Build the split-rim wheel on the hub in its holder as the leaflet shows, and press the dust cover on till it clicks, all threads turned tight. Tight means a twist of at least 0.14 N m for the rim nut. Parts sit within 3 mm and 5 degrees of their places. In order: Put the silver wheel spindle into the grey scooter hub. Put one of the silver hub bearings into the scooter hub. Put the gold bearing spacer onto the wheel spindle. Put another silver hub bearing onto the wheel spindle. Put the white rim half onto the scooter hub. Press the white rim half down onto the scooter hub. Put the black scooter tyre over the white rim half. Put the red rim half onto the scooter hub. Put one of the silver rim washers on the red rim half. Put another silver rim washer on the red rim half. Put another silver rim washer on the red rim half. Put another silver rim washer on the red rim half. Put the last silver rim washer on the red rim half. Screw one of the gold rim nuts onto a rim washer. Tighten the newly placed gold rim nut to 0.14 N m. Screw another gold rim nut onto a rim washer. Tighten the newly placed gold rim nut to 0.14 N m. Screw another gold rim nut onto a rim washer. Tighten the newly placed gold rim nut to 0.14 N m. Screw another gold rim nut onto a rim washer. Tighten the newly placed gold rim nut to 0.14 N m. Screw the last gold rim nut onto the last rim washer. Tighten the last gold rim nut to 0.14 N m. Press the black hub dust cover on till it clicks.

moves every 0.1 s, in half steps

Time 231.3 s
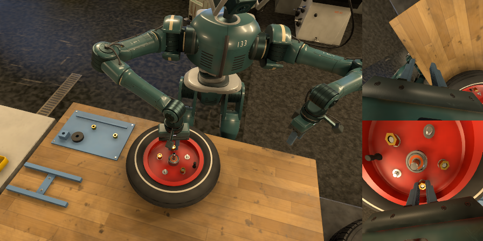C549 R504708391500600500400500503016e444630430 L612679383500600500416500445039e672636429

R501500497500606500500
R501500497500566500500
R499500498500524500500
hold
hold
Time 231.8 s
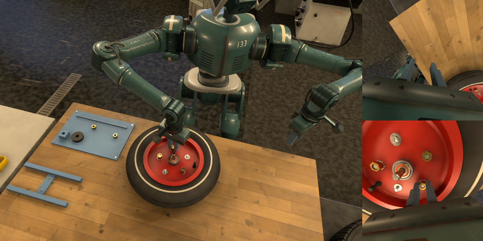C549 R504708391500600500414500551016e444630430 L612679383500600500416500445039e672636429

R499500498500502500510
hold
hold
hold
hold
hold
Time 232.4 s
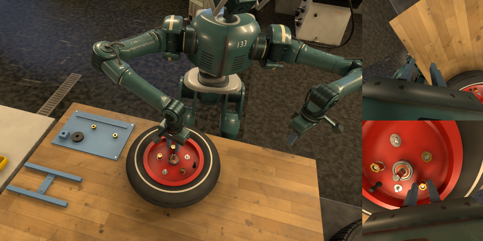C549 R504708391500600500414500551026e444630430 L612679383500600500416500445039e672636429

R496472501500484500500
R487444505500466500500
R466430512500450500500e471472538
R444436522500440500500e459480553
R422454530500438500500e445496571
